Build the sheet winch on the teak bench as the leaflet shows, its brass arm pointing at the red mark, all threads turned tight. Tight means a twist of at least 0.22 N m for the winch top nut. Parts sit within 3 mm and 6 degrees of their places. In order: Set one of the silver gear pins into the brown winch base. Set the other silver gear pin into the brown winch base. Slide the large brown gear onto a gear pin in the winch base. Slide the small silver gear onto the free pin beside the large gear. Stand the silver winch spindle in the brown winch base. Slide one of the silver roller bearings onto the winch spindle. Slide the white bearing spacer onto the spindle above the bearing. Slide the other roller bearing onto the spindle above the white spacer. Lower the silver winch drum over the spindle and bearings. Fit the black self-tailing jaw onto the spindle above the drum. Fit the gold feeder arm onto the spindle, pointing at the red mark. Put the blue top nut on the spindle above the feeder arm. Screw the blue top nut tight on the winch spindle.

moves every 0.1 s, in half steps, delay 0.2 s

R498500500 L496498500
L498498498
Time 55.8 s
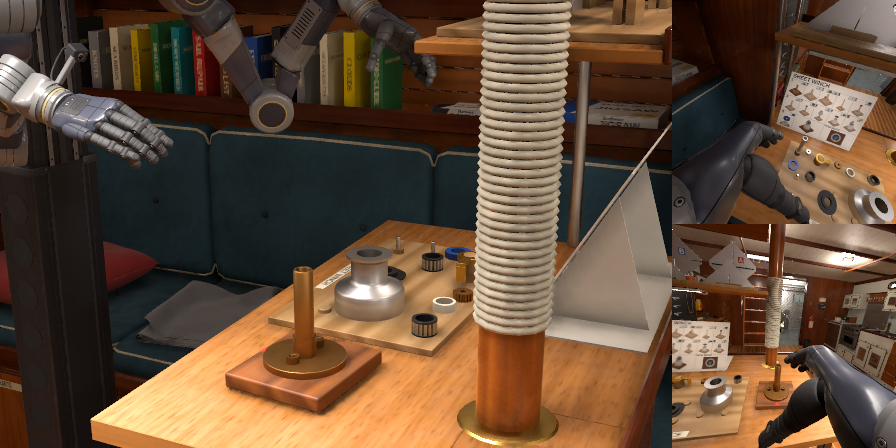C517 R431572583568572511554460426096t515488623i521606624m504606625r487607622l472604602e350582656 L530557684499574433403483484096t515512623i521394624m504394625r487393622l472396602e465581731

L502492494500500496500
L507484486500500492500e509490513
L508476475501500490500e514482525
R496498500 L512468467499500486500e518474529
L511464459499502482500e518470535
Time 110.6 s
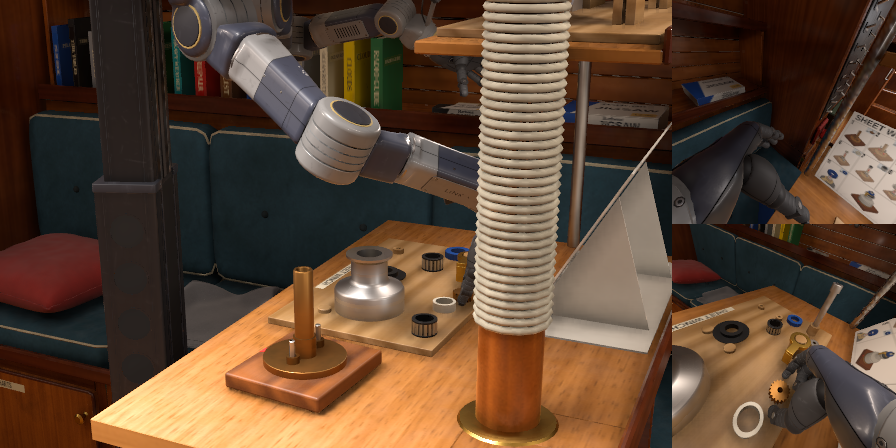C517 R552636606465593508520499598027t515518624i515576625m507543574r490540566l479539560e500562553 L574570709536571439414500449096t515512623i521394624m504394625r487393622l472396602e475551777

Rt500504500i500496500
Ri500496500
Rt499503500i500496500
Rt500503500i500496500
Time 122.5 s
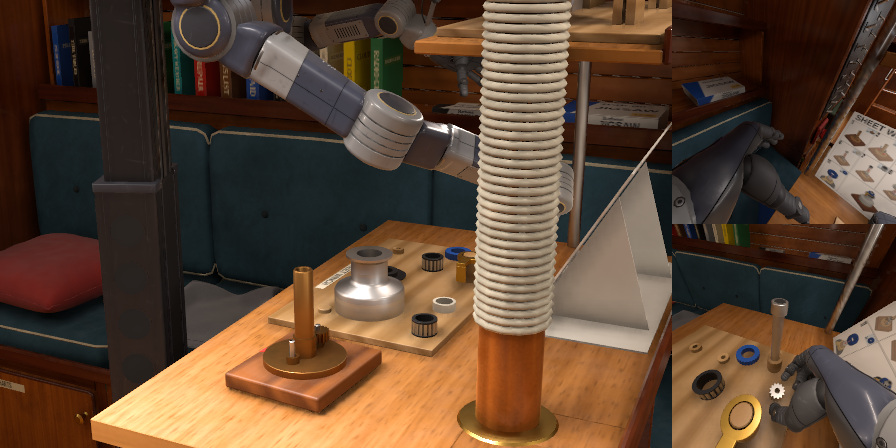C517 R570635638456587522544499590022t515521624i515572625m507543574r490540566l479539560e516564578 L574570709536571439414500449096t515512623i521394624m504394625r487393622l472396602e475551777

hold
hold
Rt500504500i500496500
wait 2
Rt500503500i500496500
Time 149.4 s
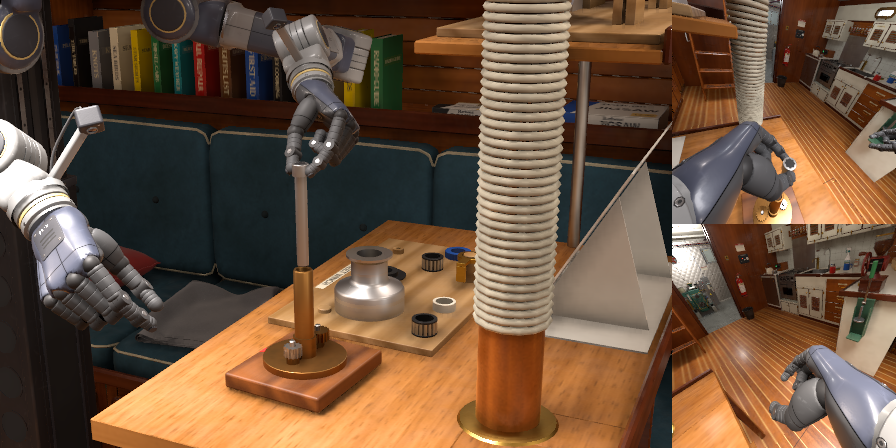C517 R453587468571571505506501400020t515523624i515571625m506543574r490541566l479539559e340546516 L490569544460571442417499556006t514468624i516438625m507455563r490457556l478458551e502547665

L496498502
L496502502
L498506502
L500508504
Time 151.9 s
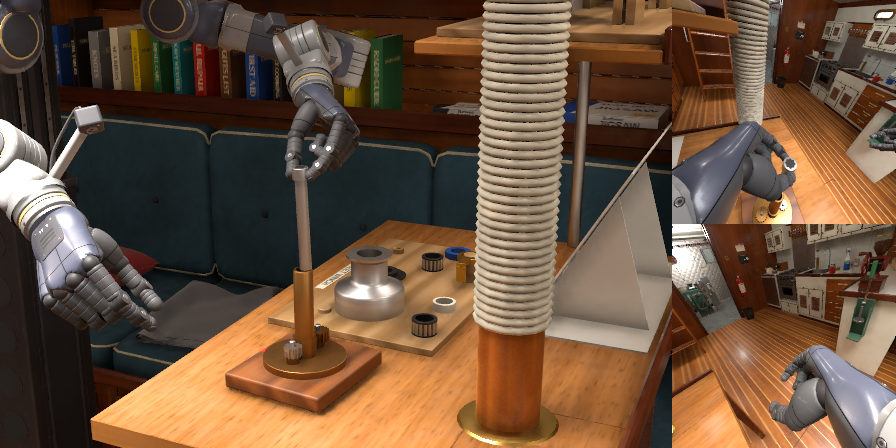C517 R453587468571571505506501400020t515523624i515571625m506543574r490541566l479539559e340546516 L490570544460571441417500556006t514468624i516439625m507455563r490457556l478458551e502548665

L498500502
L498504504e500498498
L500504504e500498500
L500502504
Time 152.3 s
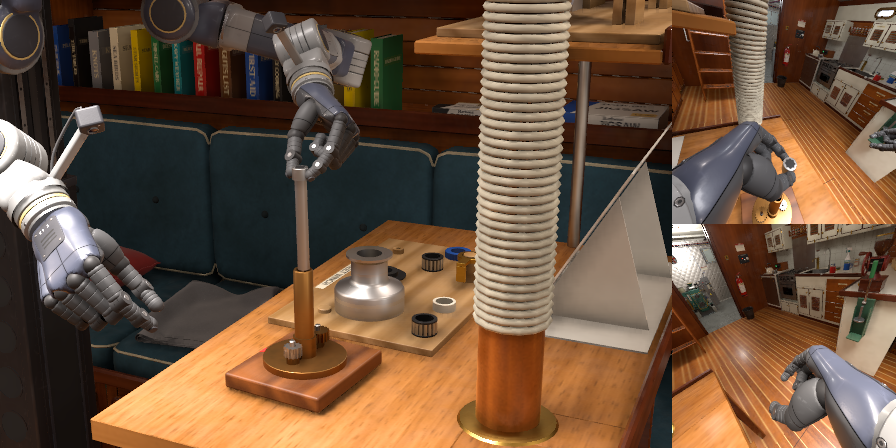C517 R453587468571571505506501400020t515523624i515571625m506543574r490541566l479539560e340546516 L490570543460571442417499556006t515468624i516439625m507455563r490457556l478458551e502548665

hold
hold
hold
L498498504
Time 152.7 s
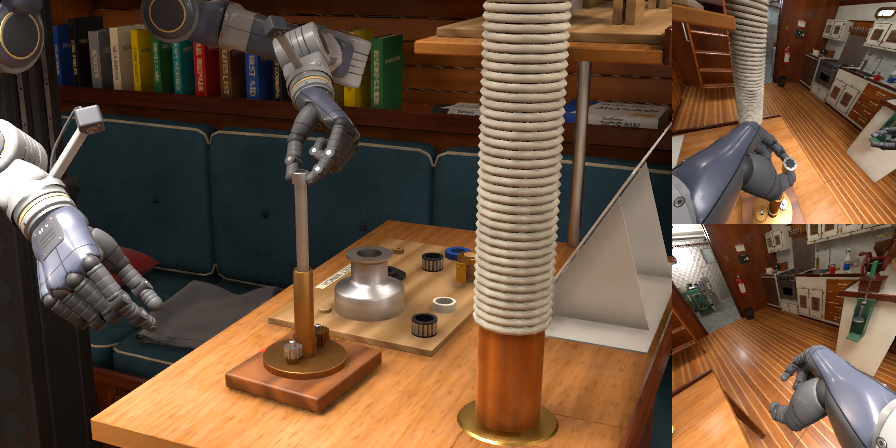C517 R453587468571571505506501400020t515523624i515571625m506543574r490541566l479539559e340546516 L490571543460571441417499556006t515468624i516439625m507455563r490457556l478458551e502549665

L498500506498500500500
L498508506
L498516504
L500524504
L500530504e496514502
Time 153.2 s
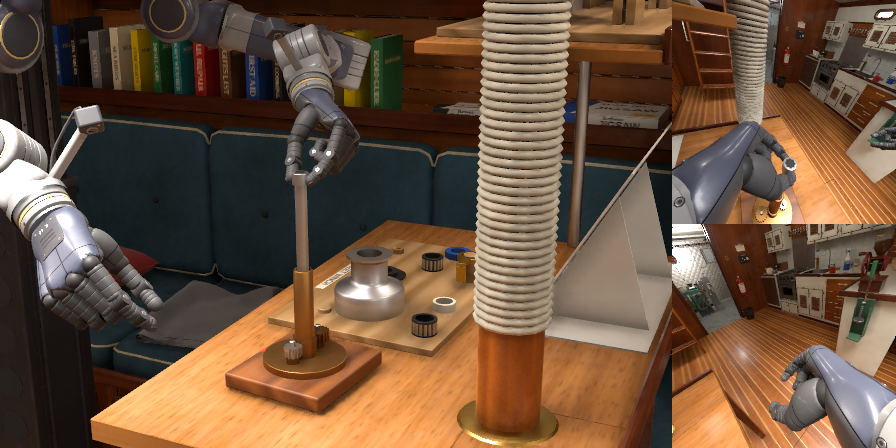C517 R453587468571571505506501400020t515523624i515571625m506543574r490541566l479539559e340546516 L490573544460570441417500556006t515468624i516439625m507455563r490457556l478458551e501550666

L498540502e494518502
L498548502e490526503
L498558504e486534503
L500566504e484538503
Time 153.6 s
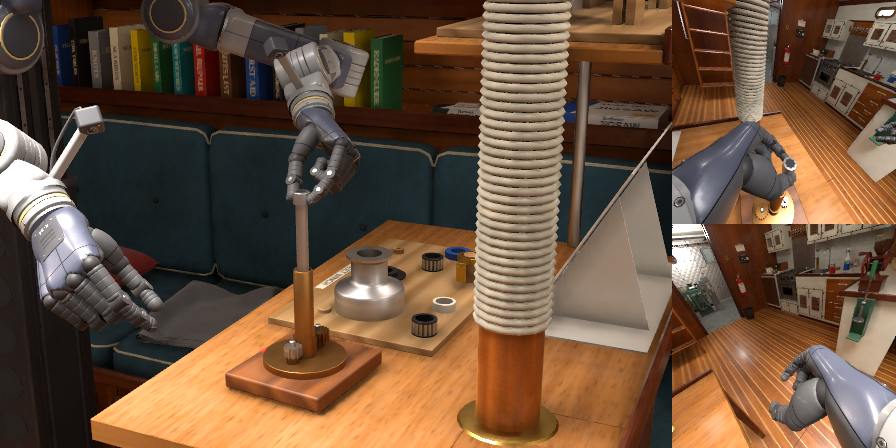C517 R453587468571571505506501400020t515523624i515571625m506543574r490541566l479539559e340546516 L490581544460570441417500556006t515468624i516439625m507455563r490457556l478458551e500555667

R498498504 L498564504e484536501
L498556504e484530501
L498540502e488522501
L498526502e492514499
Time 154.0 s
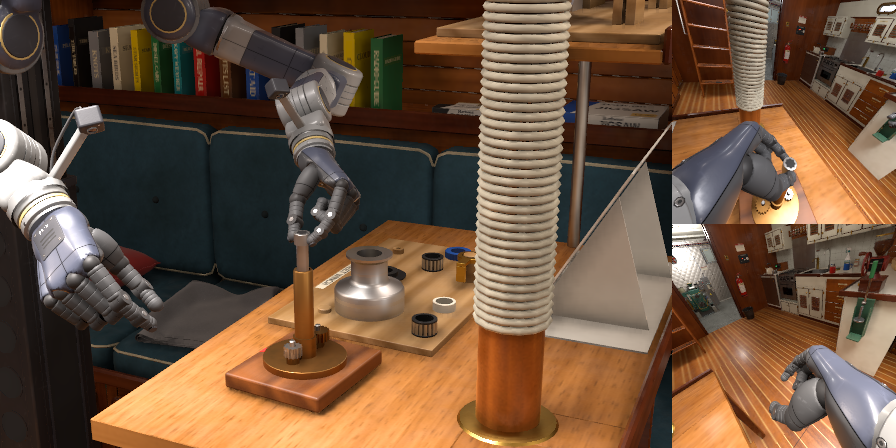C517 R453587468571571505506501400020t515523624i515571625m506543574r490541566l479539560e340546516 L490595544460570441417500556006t515468624i516439625m507455563r490457556l478458551e496563667

L498514504e496508498
L498506502e498502498
L500502502
hold
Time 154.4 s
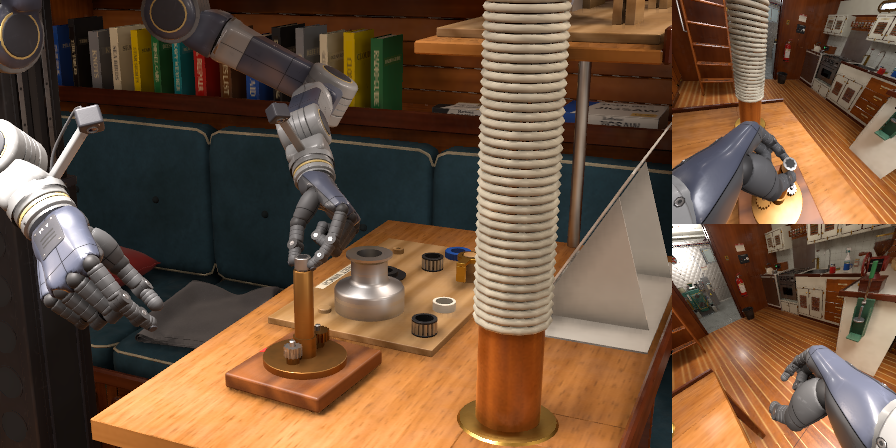C517 R453587468571571505506501400020t515523624i515571625m506543574r490541566l479539559e340546516 L490601544460570441417500556006t515468624i516439625m507455563r490457556l478458551e495565668

hold
hold
L498500502t503479492i503521492
Lt500499500i500500501
Lt500501500i500498500
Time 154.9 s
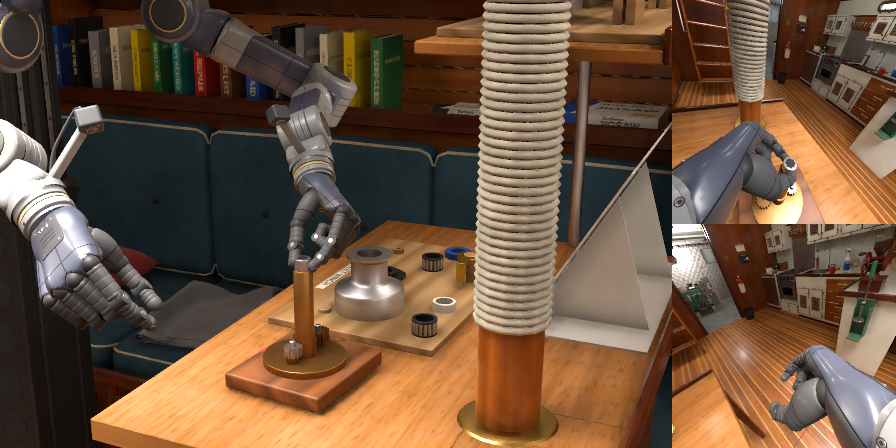C517 R453587468571571505506501400020t515523624i515571625m506543574r490541566l479539559e340546516 L490601544460570441417500556006t516468624i516439625m507455563r490457556l478458551e495565668

Lt500502500i500497500
L498500502t500503499i500497499
Lt500508500i500493500m500500502r500501502l500501501
Lt500508500i500493500m500500504r500500504l501502504
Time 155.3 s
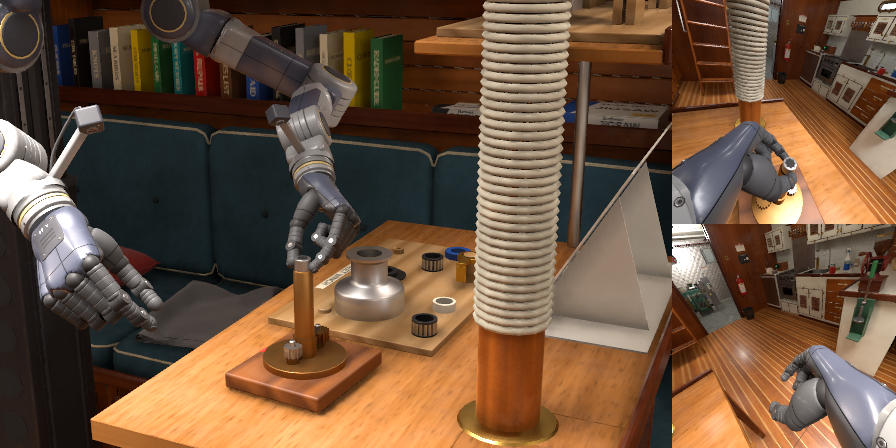C517 R453587468571571505506501400020t515523624i515571625m506543574r490541566l479539559e340546516 L490601544460570441417500556011t515471624i515435625m507455563r490457556l478458551e495565667

Lt500505500i500496500m500500506r500501504l500501503
Li500499500m500500506r500503504l501502505
Lm500500506r500502504l500500503
Lm500500502r500502504l500500503
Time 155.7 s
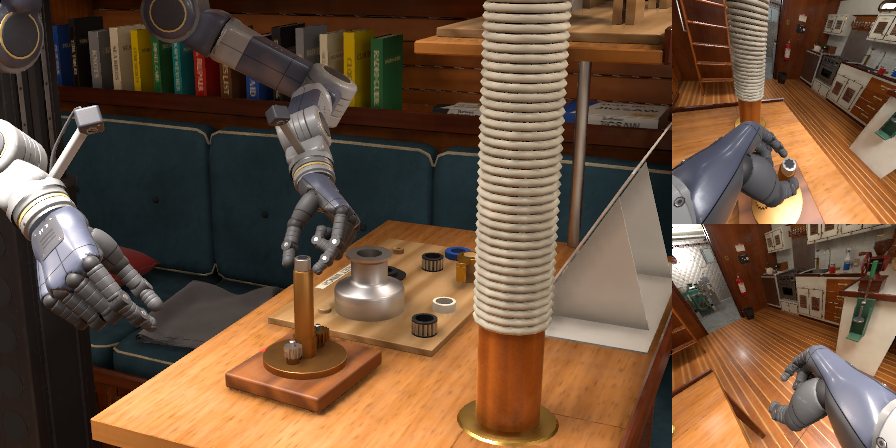C517 R453587468571571505506501400020t515523624i515571625m506543574r490541566l479539560e340546516 L490601544460570441417500556021t515478624i515429625m507455568r490458560l478459554e495565667

Lt500500501m500500502r500500502l500500502
Lm500500502r500500502
hold
Lr500500502l501500501
L498496502m500501501
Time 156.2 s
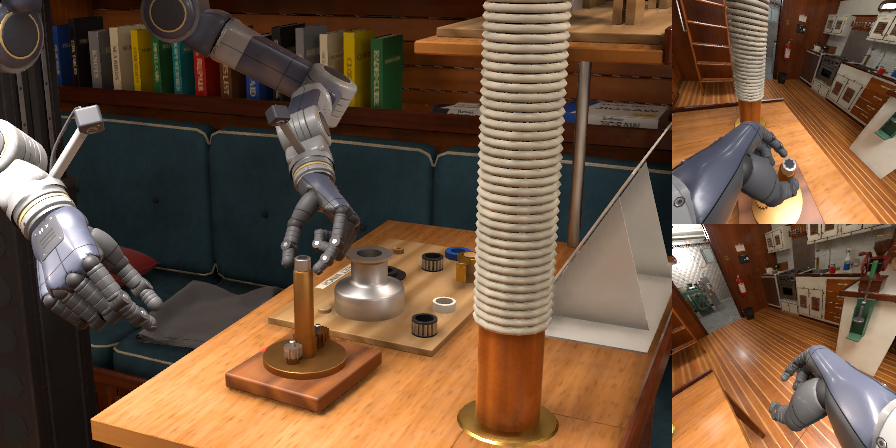C517 R453587468571571505506501400020t515523624i515571625m506543574r490541566l479539559e340546516 L490601544460570441417500556021t515478625i515429625m507456573r490460565l478460558e495565667

Ll501501501
hold
hold
L512486525500492500500t500508500i500492500
L525474553500484500500t500509500i500490500
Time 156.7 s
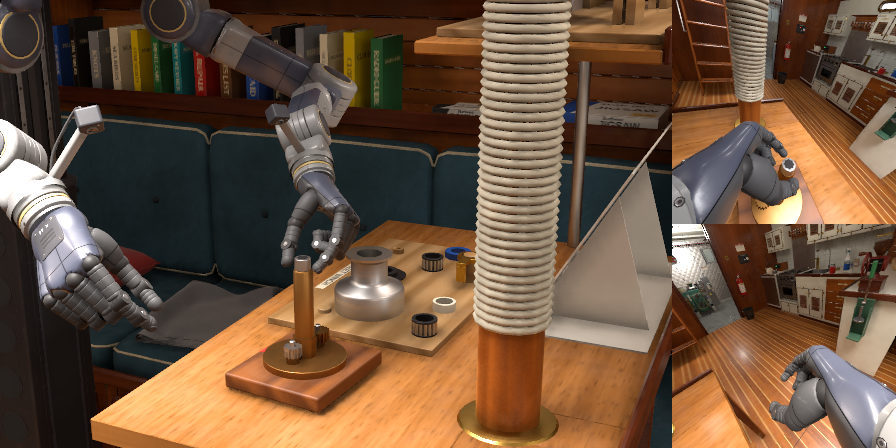C517 R453587468571571505506501400020t515523624i515571625m506543574r490541566l479539559e340546516 L490601544460570441417500556020t515478625i515429625m507457574r490460566l479461559e495565667

L535474580502474500500e486516565
L540480600504464498500e475526574
L543490610504456498500e459538575
L541500610504454500500e448542567
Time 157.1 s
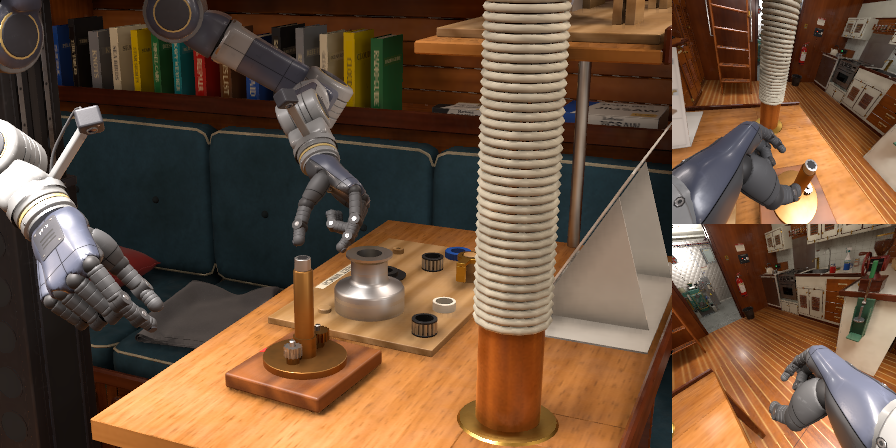C517 R453587468571571505506501400020t515523624i515571625m506543574r490541566l479539560e340546516 L498596559473571435408500538034t515486625i515419625m507457574r490460566l479461559e491570681

L539508608504452500500e443540558
L539514606504450500500e441538550
L539520606504450500500e440534542
L537524606506452502500e442530536
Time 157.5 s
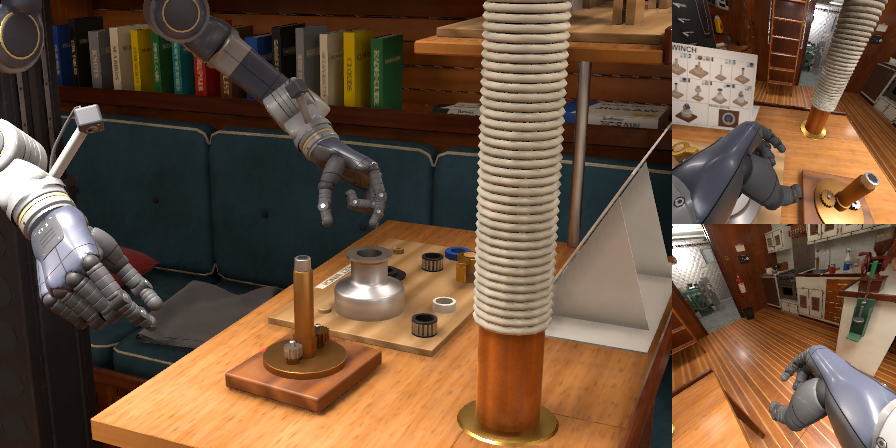C517 R453587468571571505506501400020t515523624i515571625m506543574r490541566l479539559e340546516 L508597582498573432400500503034t515487625i515419625m507457574r490460566l479461559e478579695

L537528604506452502500e444526530
L536532602506450502500e447522525
L536538602504450502500e451518519
L538542602504452502500e455516517
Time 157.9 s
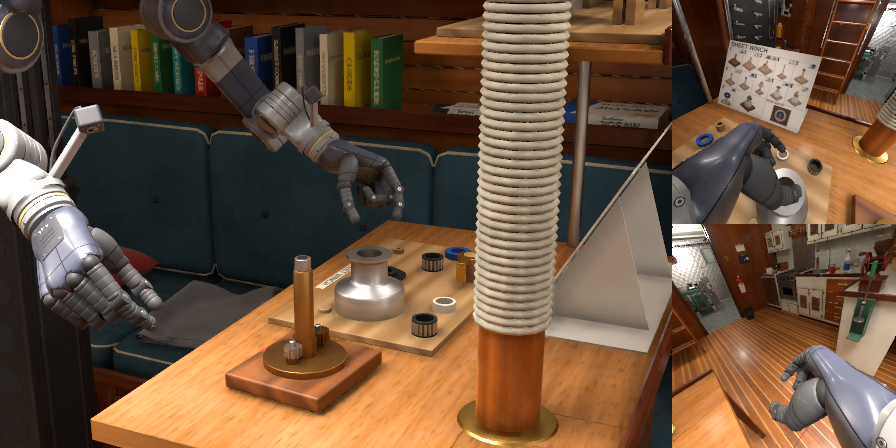C517 R453587468571571505506501400020t515523624i515571625m506543574r490541566l479539560e340546516 L517603605522575438406499466034t515487625i515419625m507457574r490460566l479461559e466584702

L538544600504452502500e459516511
L536546596504452504500e464516502
L538550594504452504500e472514496
L538552590504454504500e477516489
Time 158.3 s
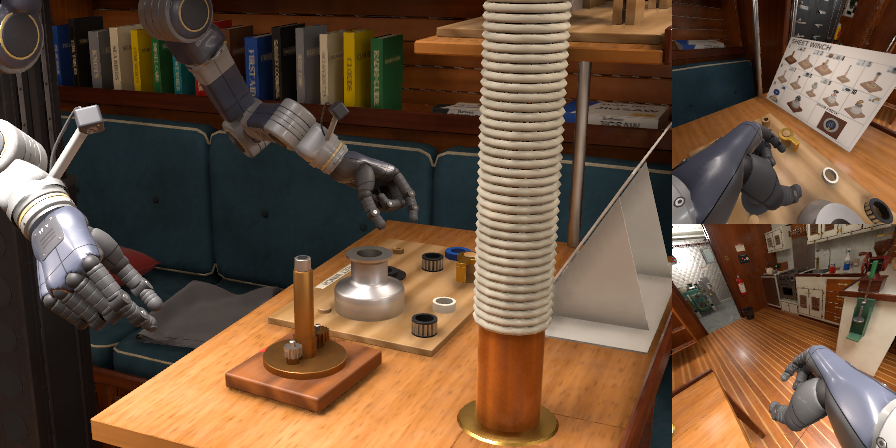C517 R453587468571571505506501400020t515523624i515571625m506543574r490541566l479539559e340546516 L527612627541577452424499435034t515487625i515419625m507457574r490460566l479461559e456588705

L533550574504460502500e485516483
L525544555502468502500e493514480
L520534537502476502500e499510482
L515526521502484502500
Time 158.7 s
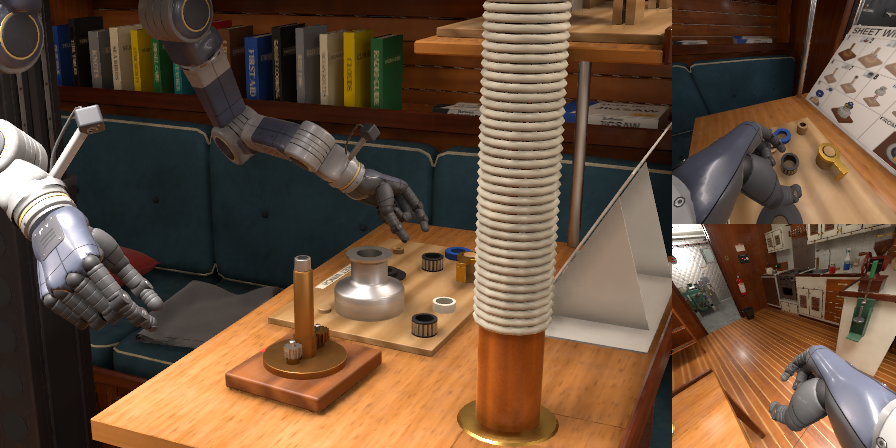C517 R453587468571571505506501400020t515523624i515571625m506543574r490541566l479539560e340546516 L535623644552579468447499415034t515487625i515419625m507457574r490460566l479461559e452591703

L509522511500490500500
L504518506500494500500
hold
hold
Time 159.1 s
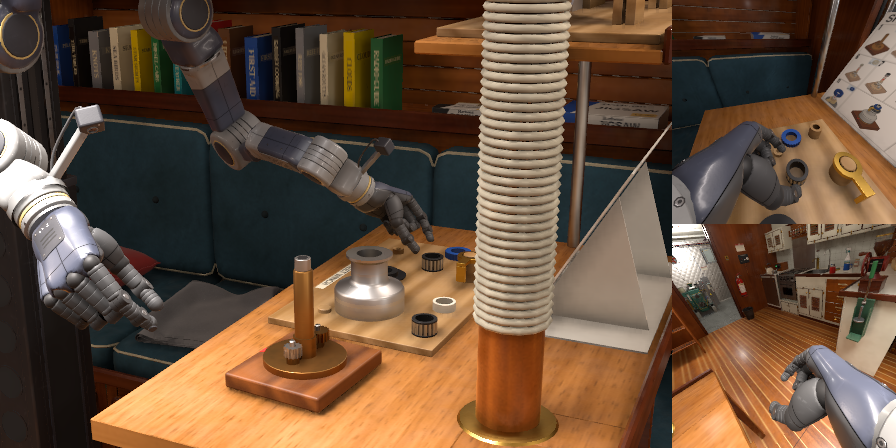C517 R453587468571571505506501400020t515523624i515571625m506543574r490541566l479539560e340546516 L537629647554580473455500411034t515487625i515419625m507457574r490460566l479461559e452592700

hold
hold
L500500500
hold
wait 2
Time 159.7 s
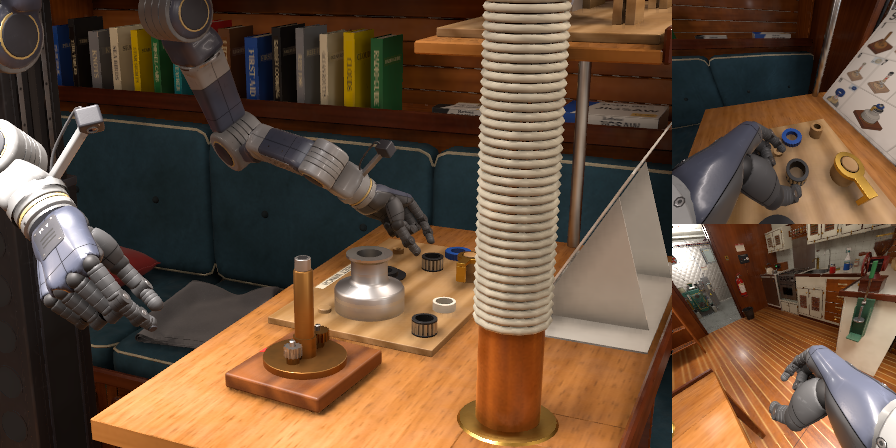C517 R453587468571571505506501400020t515523624i515571625m506543574r490541566l479539559e340546516 L538629647554580473456500410034t515487625i515419625m507457574r490460566l479461559e452592699

L508512498
L516524495
L516526495
L512522497
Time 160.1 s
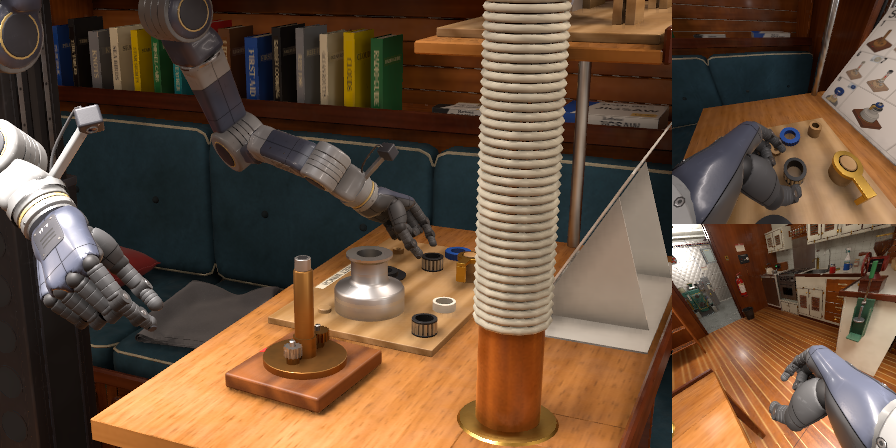C517 R453587468571571505506501400020t515523624i515571625m506543574r490541566l479539559e340546516 L540632646554580473455500410034t515487625i515419625m507457574r490460566l479461559e454593698

L508516498
L506512498
hold
hold
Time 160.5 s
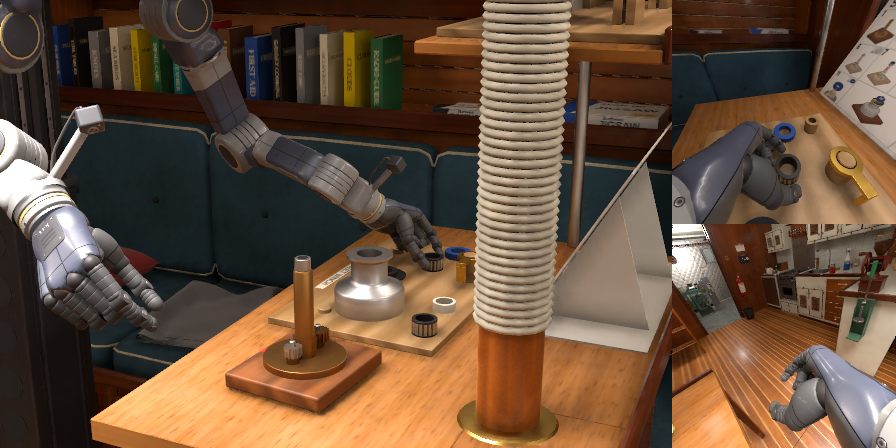C517 R453587468571571505506501400020t515523624i515571625m506543574r490541566l479539559e340546516 L542636645554580473455500411034t515487625i515419625m507457574r490460566l479461559e455593696

hold
Lt500494500i500505500
hold
Lt500494500i500505500
Lt500495500i500505500
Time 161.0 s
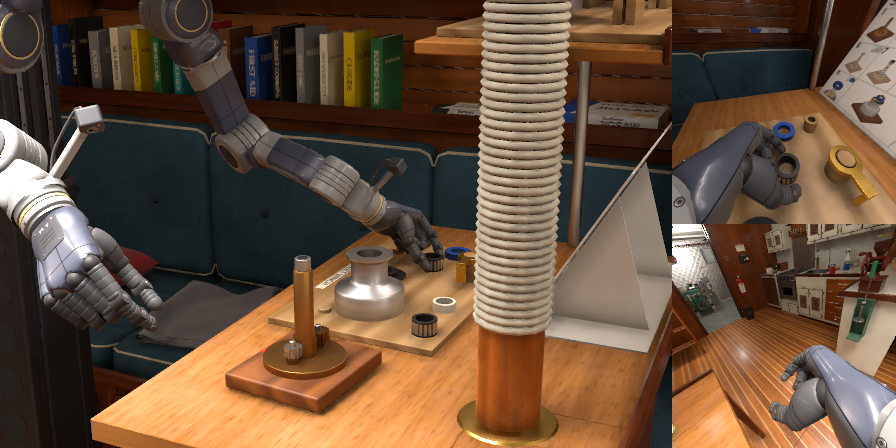C517 R453587468571571505506501400020t515523624i515571625m506543574r490541566l479539560e340546516 L542636645554580473455500410028t515483625i515423625m507457574r490460566l479461559e455593696

Lt500495500i500505500
Li500505500
Lt500495500i500505500
Lt500496499i500504499
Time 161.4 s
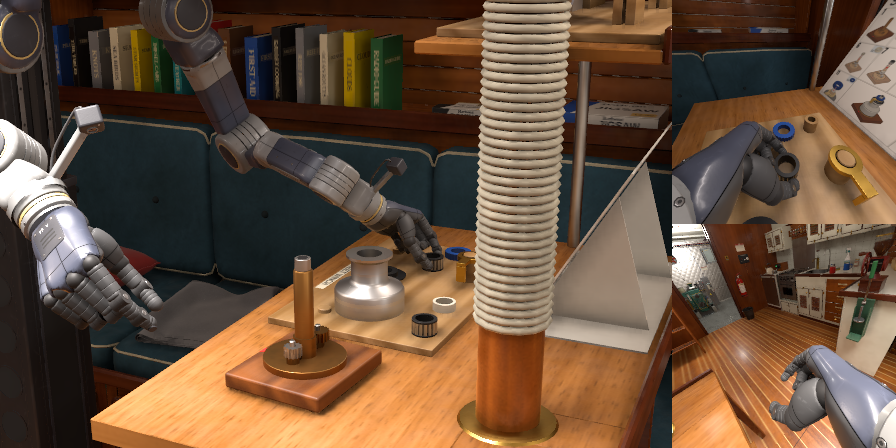C517 R453587468571571505506501400020t515523624i515571625m506543574r490541566l479539559e340546516 L542636645554580473455500410021t515478625i515428626m507457574r490460566l479461559e455593696

Lt500490498i501509498m500500498r500499498l500500498
Lt501485496i502514496m500500497r500500497l500500497
Lt501484496i502515497m500500497l501500497
Lt501483496i501516497m500500497r500500497l501499497
Li501516496m500500497r500500497
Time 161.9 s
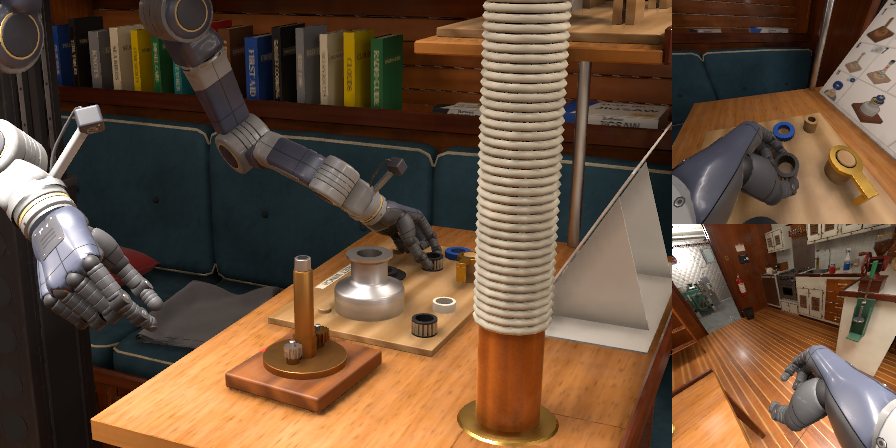C517 R453587468571571505506501400020t515523624i515571625m506543574r490541566l479539559e340546516 L542636645554580473455500410019t515477624i516429625m507457572r490460564l479461557e455593696

Li502517496m500500497r500500497l500500498
Lm500500497r500500497l500500498
L498488500t502483496m500500497l500500498e506494506
L496466496500506500500m500500497r500499497l500499498e509492511
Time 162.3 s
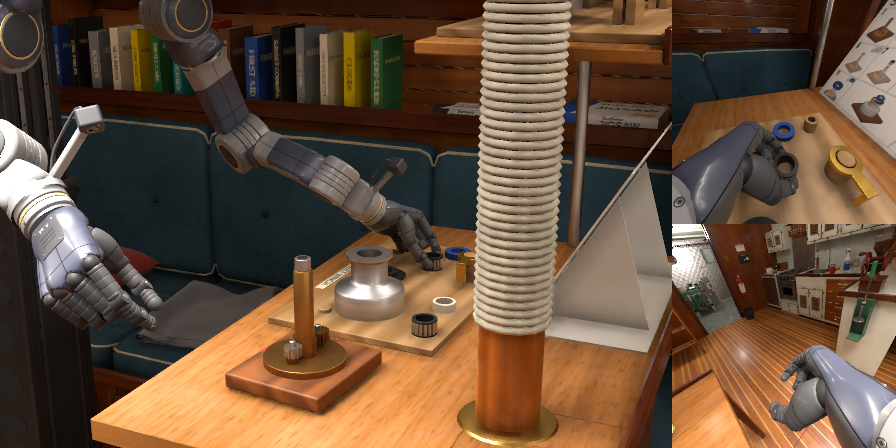C517 R453587468571571505506501400020t515523624i515571625m506543574r490541566l479539559e340546516 L542636645554580473455500410019t515476624i515429625m507456568r490460561l479460555e455593696

L489446483500516500500m500500497l500499498e507490516
L475432459500526500500e509490515
L464428438500532500500m500499498r500499499l500499499e515488511
L457432425500536500500e520488503
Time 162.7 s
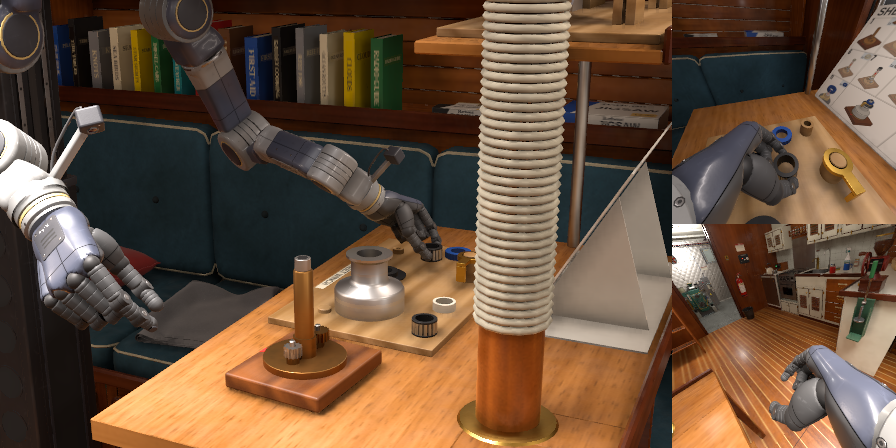C517 R453587468571571505506501400020t515523624i515571625m506543574r490541566l479539560e340546516 L540627641551580469448500414019t515476624i515429625m507456565r490460558l479459552e457591699

L455440417500538500500e526488496
L455444415500538500500m500499499r499499499e533490490
L454446413500538500500e537490484
L454450413498538500500e541488477
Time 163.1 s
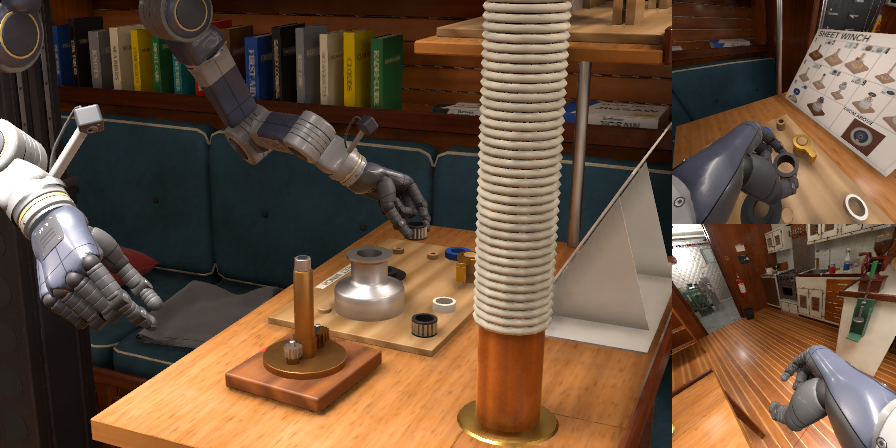C517 R453587468571571505506501400020t515523624i515571625m506543574r490541566l479539559e340546516 L531613623541580456427500432019t515476624i515429625m507455563r490459557l478459551e463588698

L452454411498540500500r500498499e542486471
L452456411500540498500e546484465
L452460409498540498500e548480461
L452464407498540500500e547478455
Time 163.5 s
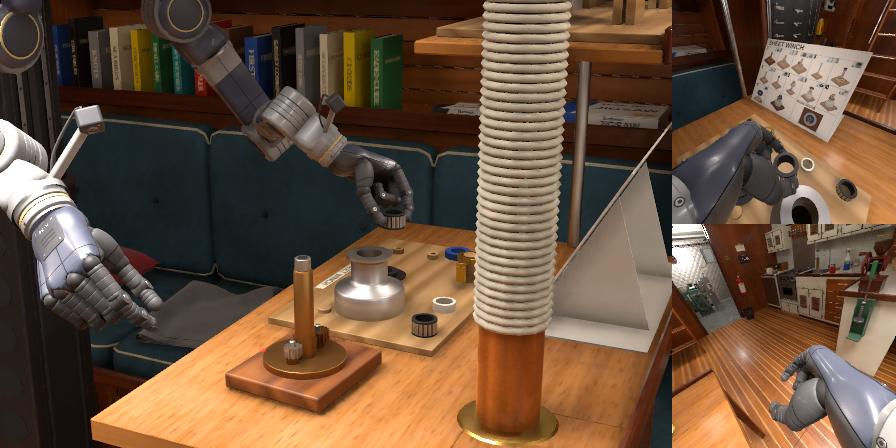C517 R453587468571571505506501400020t515523624i515571625m506543574r490541566l479539559e340546516 L520602603526580446410500456019t515476624i515429625m507455562r490457556l478458551e472585691

L452468407500540500500e545476451
L452474407500540500500e541474447
L450478405498542500500e537474446
L452480403498542500500e537472444
